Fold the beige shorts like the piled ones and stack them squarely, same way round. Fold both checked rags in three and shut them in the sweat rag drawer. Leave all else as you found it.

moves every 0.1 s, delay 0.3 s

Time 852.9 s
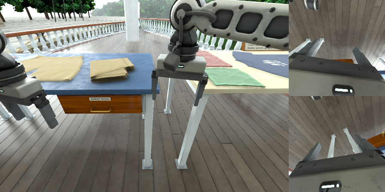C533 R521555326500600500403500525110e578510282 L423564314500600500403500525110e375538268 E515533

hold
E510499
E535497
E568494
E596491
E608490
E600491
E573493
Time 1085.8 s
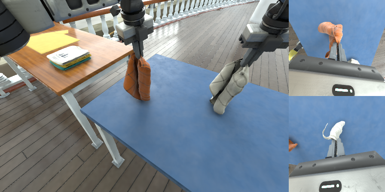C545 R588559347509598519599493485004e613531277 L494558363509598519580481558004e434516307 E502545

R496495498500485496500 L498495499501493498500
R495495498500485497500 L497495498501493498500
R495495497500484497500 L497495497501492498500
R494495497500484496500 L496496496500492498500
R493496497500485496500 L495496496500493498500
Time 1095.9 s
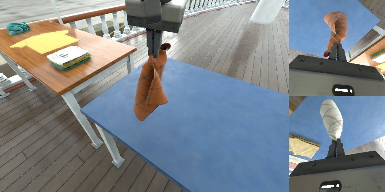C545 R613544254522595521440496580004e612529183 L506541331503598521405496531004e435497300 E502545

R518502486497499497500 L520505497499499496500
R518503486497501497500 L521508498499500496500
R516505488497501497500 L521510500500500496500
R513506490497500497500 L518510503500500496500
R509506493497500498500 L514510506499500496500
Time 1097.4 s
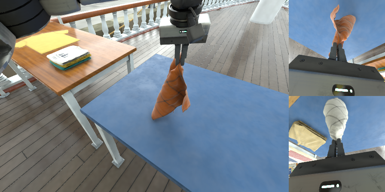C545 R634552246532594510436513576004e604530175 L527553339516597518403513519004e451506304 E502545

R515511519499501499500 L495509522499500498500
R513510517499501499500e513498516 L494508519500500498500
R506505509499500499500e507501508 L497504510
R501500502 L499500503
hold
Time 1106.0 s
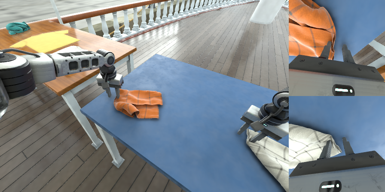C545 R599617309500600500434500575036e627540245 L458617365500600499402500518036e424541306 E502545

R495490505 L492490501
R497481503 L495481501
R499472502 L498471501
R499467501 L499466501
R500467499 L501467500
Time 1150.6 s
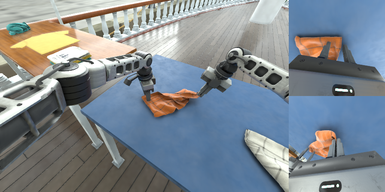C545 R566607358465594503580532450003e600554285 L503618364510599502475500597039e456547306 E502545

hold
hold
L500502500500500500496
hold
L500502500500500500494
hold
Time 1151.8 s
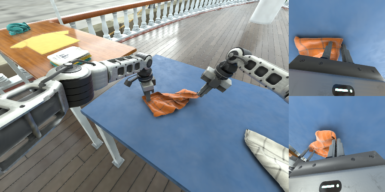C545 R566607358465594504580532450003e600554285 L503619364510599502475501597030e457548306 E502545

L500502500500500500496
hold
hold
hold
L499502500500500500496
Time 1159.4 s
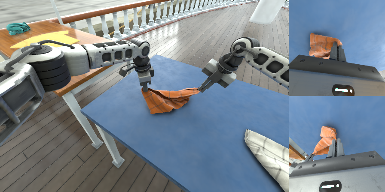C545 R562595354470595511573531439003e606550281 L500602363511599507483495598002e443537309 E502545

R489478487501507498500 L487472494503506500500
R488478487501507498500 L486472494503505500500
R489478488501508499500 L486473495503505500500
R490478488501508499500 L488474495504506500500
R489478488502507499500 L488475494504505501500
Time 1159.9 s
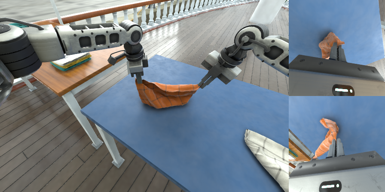C545 R557583347475595518564530430003e610546278 L493587360511599513493488599002e431527308 E502545

R489479489503507499500 L488475494503504501500e485484493
R490479489503507499500 L488475494503504501500
R489478489503507499500 L488475494503504502500
R488478488504507499500 L488476494503504502500
R488478488504507499500 L488476494503504502500
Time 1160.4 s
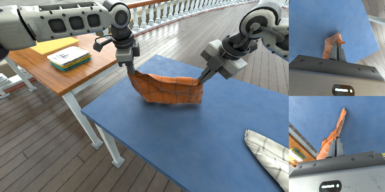C545 R551571340481595526554532422003e610542279 L486572357512597519502481598002e421520304 E502545

R489478489503507499500 L487476494503503502500
R489478489503507499500 L487476494503503502500
R488478489503507499500 L487476493504504501500
R488478489503507499500e493484509 L487476493504504501500
R488477488504507499500e493475506 L486477493503504502500
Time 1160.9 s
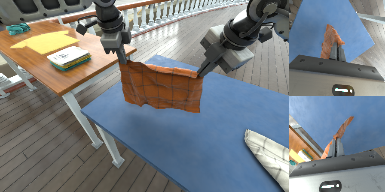C545 R544558334487593534544537418003e608537282 L479559354510596524510475596002e414513300 E502545

R488477488504507499500e494470504 L486477493503504502500
R488477488503507499500e495468502 L486477493504503502500
R489479488503507499500e494467500 L487479493503503502500
R494487493e496479499 L492487496
R499496498
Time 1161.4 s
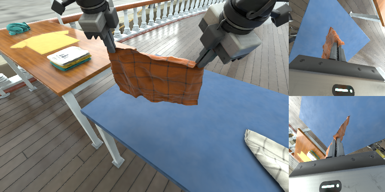C545 R537546328493590543533542416003e604526285 L472545350510595530518469593002e407509295 E502545

L499501501500500501500
L499501501
hold
hold
hold
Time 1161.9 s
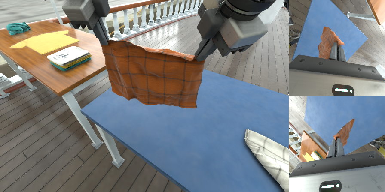C545 R534540324496589546528545415003e602516285 L469539347510594532522466592002e404506293 E502545

hold
hold
hold
hold
hold
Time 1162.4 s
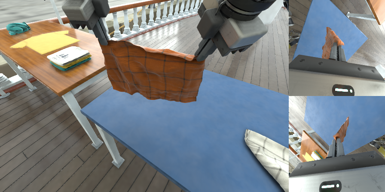C545 R534540324496589546528545415003e602516285 L468539347510594532522466591002e404506293 E502545

hold
hold
hold
hold
hold
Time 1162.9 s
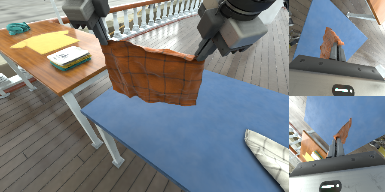C545 R534540324496589546528545415003e602516285 L468539347510594532522466591002e404506293 E502545

hold
hold
hold
hold
hold
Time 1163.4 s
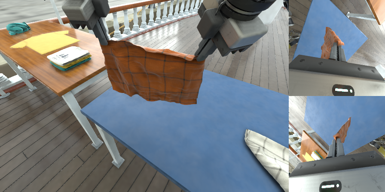C545 R534540324496589546528545415003e602516285 L468539347510594532522466591002e404506293 E502545

hold
hold
hold
hold
hold
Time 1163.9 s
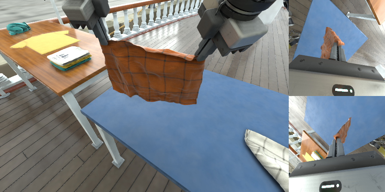C545 R534540324496589546528545415003e602516285 L468539347510594532522466591002e404506293 E502545

hold
hold
hold
hold
hold
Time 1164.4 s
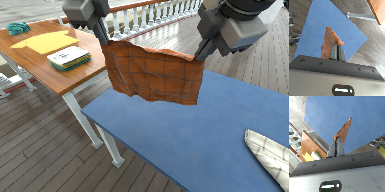C545 R534540324496589546528545415003e602516285 L468539347510594532522466591002e404506293 E502545

B500500498
B500500487
B500500471
L501501501 B500500455
R503501500 B500500443
L501501501 B500500437
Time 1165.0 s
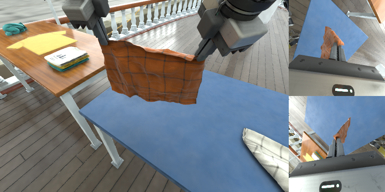C545 R534540324497589546528545415003e602516287 L469539347510594532522466591002e404506292 E502545

B500500438
B500500444
B500500455
B500500471
L498501501 B500500488
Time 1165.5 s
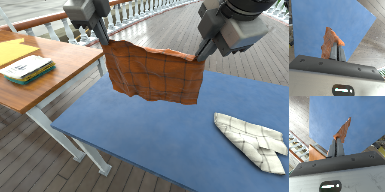C545 R534540324496589546528545415003e601516288 L469539348509594532522466592002e403506291 E502545

R499500501 L497501501
hold
hold
hold
R500500500500500500500 L500500500500500500500
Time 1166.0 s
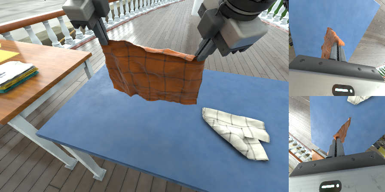C545 R534540325496589546528545415003e603516285 L468539348509594532522466592002e404506293 E502545

hold
hold
hold
hold
hold
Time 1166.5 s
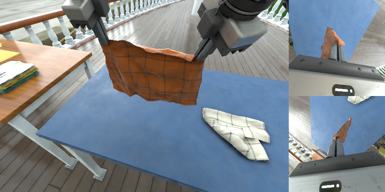C545 R534540325496589546528545415003e602516286 L469539347510594532522466591002e404506293 E502545

hold
hold
hold
hold
hold
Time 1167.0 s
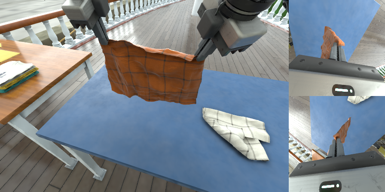C545 R534540325496589546528545415003e602516286 L469539347510594532522466591002e404506293 E502545

hold
hold
hold
hold
hold
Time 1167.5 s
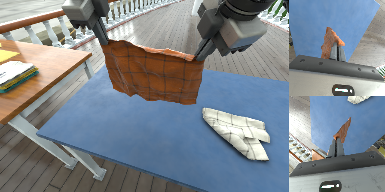C545 R534540325496589546528545415003e602516286 L469539347510594532522466591002e404506293 E502545

hold
hold
hold
hold
hold
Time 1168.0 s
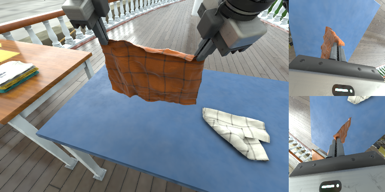C545 R534540325496589546528545415003e602516286 L469539347510594532522466591002e404506293 E502545

hold
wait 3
R503501493500500499500 L500502486501499500500
R505502487500499499500 L500503473502498501500
R506502484500499498500 L500502468502498501500
R506503485500499498500e507495492 L501503469501498501500
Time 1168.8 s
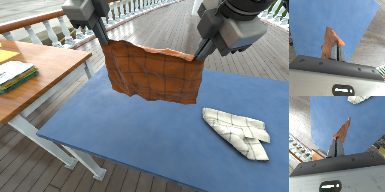C545 R534540325496589546528545415003e602516286 L469539347510594532522466591002e404506293 E502545

R505504486500499498500e507491490 L501505471501498501500
R505504487e507494491 L501505472502498500500
R505505488499499499500e504499494 L500505474502498500500
R504505488499499498500e504500496 L500505475502498501500
R504506489500499498500e504500496 L500506477501498501500
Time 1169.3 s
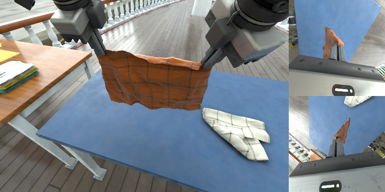C545 R537541317498589546531544416003e606515282 L469541332508593536520463591002e399506288 E502545

R504506490500499498500 L500507479501498501500
R504507491499499498500 L500507481501498501500
R504507492499499498500 L500507483502498501500
R503507493500499498500 L500508485502498501500
R503507494500499498500 L500508487501498501500
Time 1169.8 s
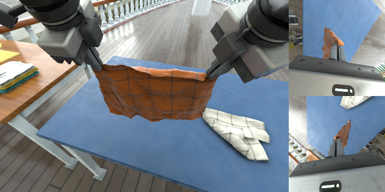C545 R539544311499589546534544417003e609515279 L469544319506592540517460590002e396505285 E502545

R503508496 L500508489501497501500
R502508497500499498500 L499508491502497501500e501496499
R502508497 L499509494502498501500
R501508498500500498500 L499509497501498501500
R501509500499500499500 L499510498
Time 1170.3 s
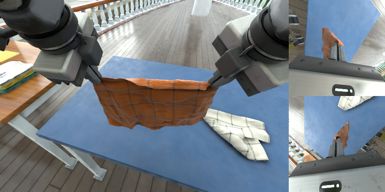C545 R540548307500589546537542417003e610516278 L470548311504590543514457589002e396505285 E502545

R501509500498501500500 L499510499499499500500
R502510500 L499511500498499500500
R501512501499502500500 L499512500
R501513501498502500500 L499513500498499501500
R501513501498502500500 L499514500
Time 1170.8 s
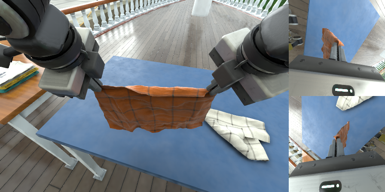C545 R540553306501590544538541417003e610518278 L470552309502589545511455589002e396505286 E502545

R501513503 L499514502498499500500
R501514506499502500500 L499514506
R502514510 L499515510499499500500
R502515514499502500500 L500516513
R502516516 L500517515499499501500
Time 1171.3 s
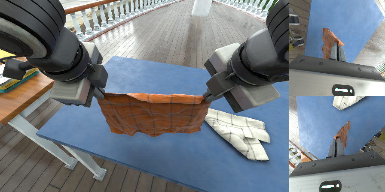C545 R540559307501591542536539415003e611522279 L470559309502591542510458590002e396508288 E502545

R501517517499501500500 L500518517499498501500
R502518518499502501500 L500518518499499500500
R502519520498502500500 L499519519498499500500e502508504
R502520521498501500500 L499521521497499500500e504508505
R502521523498501500500 L500522523
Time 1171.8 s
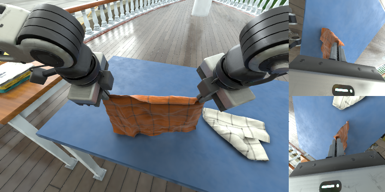C545 R541568314501591540533538414003e610527279 L470568317502591541509459591002e397514290 E502545

R502522525498501500500 L500523524498499501500
R502523526498501500500 L500523525497499501500
R502523526498502500500 L500523525497499500500
R502523525498502500500 L500523525498499500500
R502523525498501500500 L499524524498499500500
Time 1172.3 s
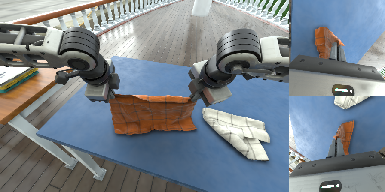C545 R541579325501593537531535411003e609532282 L470579328502593537508463593002e399519293 E502545

R503524525498501500500 L500525524497500501500
R503524525498501500500 L500525525497500501500
R503525526497502500500 L500525525498499500500
R502524525497502500500 L499525524498499500500e514509508
R502524524498501500500 L499525524497499501500e515510509
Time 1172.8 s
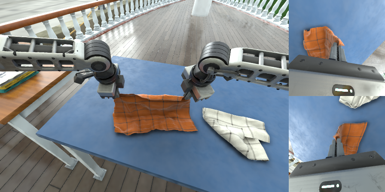C545 R541591339501595532529531409003e604538286 L471591342501595532507468594002e404526298 E502545

R503522522498501500500 L500522522497499501500e515512507
R503521520497502499500 L500521520497499500500e514512506
R502519518497502499500 L499520518497499500500
R502517517497501500500 L499518516497499500500
R502516515497501500500 L499516514496499501500
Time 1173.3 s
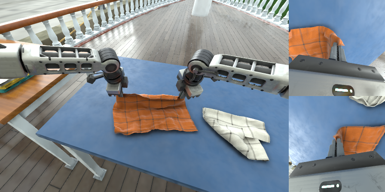C545 R542604352500596527526526407003e597544290 L471604354501596527506473596002e412532302 E502545

R502515514497502500500 L499515513496499501500
R502513512496502500500 L499514512497499501500
R502511510496502500500 L499512510497499500500
R503507506 L500507505
L499503502
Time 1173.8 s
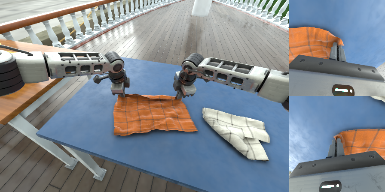C545 R542613360500598521524520405003e588548295 L472613363501598520504480598002e420539305 E502545

R502501501 L499501500500500501500
hold
hold
hold
R503502501495505500500 L499502501495500501500
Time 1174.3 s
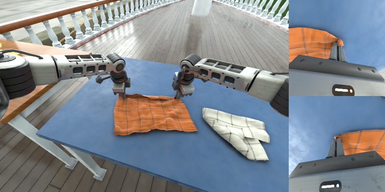C545 R542616363500598517522517404003e585549296 L472616365501598518504482598002e424541306 E502545

R503503501491509501511 L499504501491500501511
R502503500493507500500 L500504500492500501500
R502501499496503500518 L500502499496499501524
R500500499497500500500 L501501499498500500500
R500501500498500500514 L500501499497500500538
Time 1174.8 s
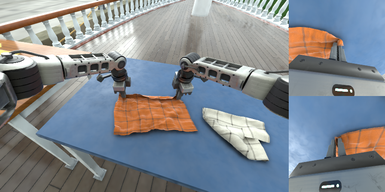C545 R543617363500600509514509401014e582549297 L471617366500600510504490599002e427542306 E502545

R499501500498500500500 L500501499497500500500
R499501500498500500500 L500501500498500500519
R500501502 L500501502
R500501505501500500504 L500502504501500500500
R500501507 L499502507
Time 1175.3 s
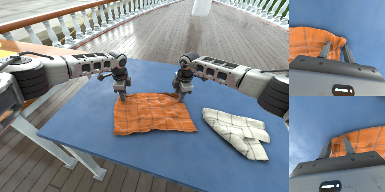C545 R543617362500600504513504401040e579550298 L472617365500600504504496600042e430543307 E502545

R500501510501500500500 L498501510501500500500
R501501514502500500500 L499500513502500500500
R501500516 L499500516
R501499518502500499500 L499500519502500500500
R500500520503500500500 L498500520503500500500
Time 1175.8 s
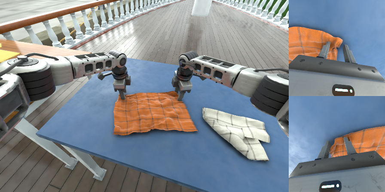C545 R543618366500600505513505401044e575550300 L471618369500600505504495600042e433544307 E502545

R500500516503500500500 L498500517503500500500
R501498511502500500497 L499498511503500500500
R501489506 L500489505
R500480501501500500496 L499479502501500500497
R500471499 L500471499500500500500
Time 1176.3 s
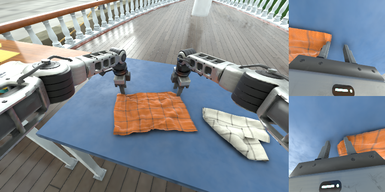C545 R543618375500600509513509401044e564549302 L470618378500600509504491599042e444546307 E502545

R500467497 L500467498e486480503
R500469494499500500500 L499469494499500500500e486478503
R500474489498500500496 L499474489498500500497
R499477484497500500500 L500477484498500500500
R499481481 L499481481497500500500
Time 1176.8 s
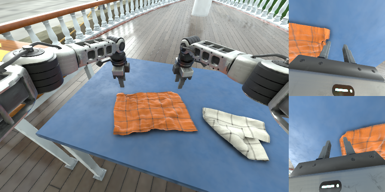C545 R543604376500599511513511401040e568543303 L470604378500599511504489599039e440539308 E502545

R500488487 L499488487
R500497496499500500500
hold
hold
R500500499
